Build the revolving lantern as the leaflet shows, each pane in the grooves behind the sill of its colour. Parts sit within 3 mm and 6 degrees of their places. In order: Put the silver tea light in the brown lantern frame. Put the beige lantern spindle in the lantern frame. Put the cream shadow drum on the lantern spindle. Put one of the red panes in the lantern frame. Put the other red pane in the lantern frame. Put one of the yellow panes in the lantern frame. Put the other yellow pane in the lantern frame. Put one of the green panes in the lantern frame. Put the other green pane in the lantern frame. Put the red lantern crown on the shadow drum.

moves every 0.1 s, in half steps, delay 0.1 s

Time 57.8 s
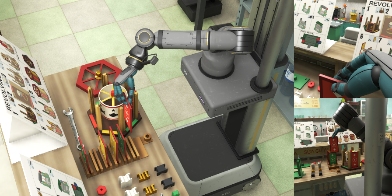C552 R485799493517577438407491464001t513531605i518544606m504544606e578768530

R403436588e398480534
R393462596e386490536
R391482600e382500539
R393502600e382512539
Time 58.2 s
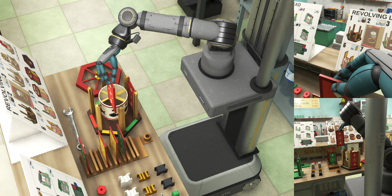C552 R469791507518577438407492463001t513531605i518544606m504544606e561765535

R401516594e390520540
R424530574498500500500e416522531
R449538551
R473530528
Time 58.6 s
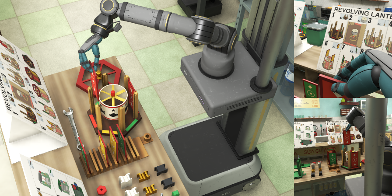C552 R456795519518576438408492463001t513531605i518544606m504544606e546768540

R489518513500500502500
R496508504
hold
hold
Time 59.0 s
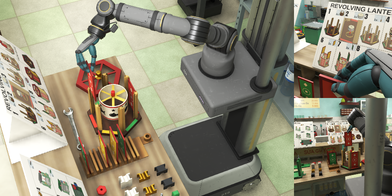C552 R455797520518576438408491463001t513531605i518544606m504544606e545769540

hold
R498508502496498500500
R498514502494496498500
R498514504494496498500
hold
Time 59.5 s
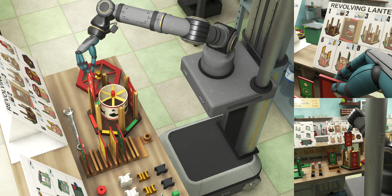C552 R455798520519575437408491462001t513531605i518544606m504544606e544770541

hold
hold
hold
R498506500
R498512500
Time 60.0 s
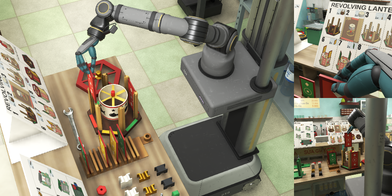C552 R455799521519574436408491461001t513531605i518544606m504544606e544770541

R498516500
R500516502
R500512502
hold
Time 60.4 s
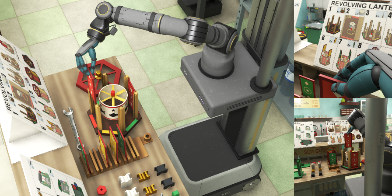C552 R454801521519575436408491461001t513531605i518544606m504544606e543770541

hold
hold
hold
R500518500
R500538500m500498499
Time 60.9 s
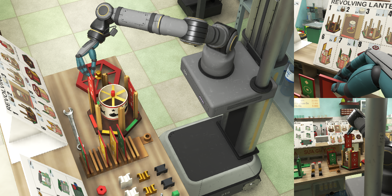C552 R455802521519575436408491461001t513531605i518544606m504544606e543770540

R500564500e489520487
R500582500e487528483
R500596500500498498500e483532483
R500602502e481532485
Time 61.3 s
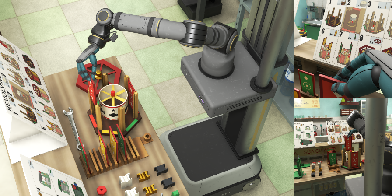C552 R455812520519574436408491461001t513531605i518544606m504544606e542774538

R498602502e479534487
R498600502e479534487
R500590502e481534489
R500576502
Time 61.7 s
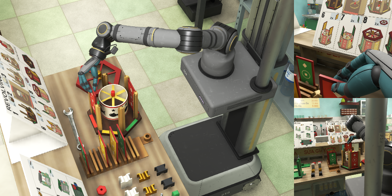C552 R455828520520574436409491460001t513531605i518544606m504544606e538779536

R500556502
R500538502
hold
hold
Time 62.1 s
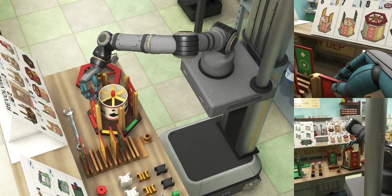C552 R455837521520574436409491460001t513531605i518544606m504544606e537782536

R500502500
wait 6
Rt501504499i500498499m500499500
Rt501500500i500499500m500499500
Rt500499500i500501500m500501500
Rt500498500i500502500m500502500
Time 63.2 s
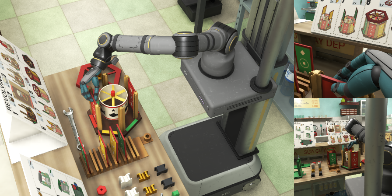C552 R455838521520574436409491461003t513529605i518545606m504545606e537782535

Rt500498500i500503500m500503500
Rt500497500i500503500m500503500
Rt500495499i500508499m500508499
Rt500497499i500506499m500506499
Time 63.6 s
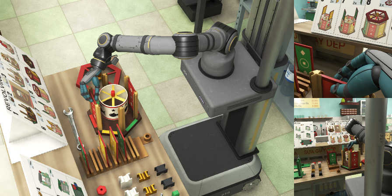C552 R455838520520574436409491461010t513527605i518549606m504549606e537782535

Rt500499500
hold
hold
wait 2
R499478510
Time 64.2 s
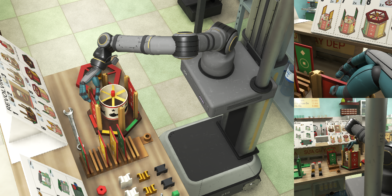C552 R455838520520574436409491461015t513525605i518553605m504553605e537782535

R497458512
R503444484502502500500
R515444445502504502500e547474479
R527458406504504502500e562480464
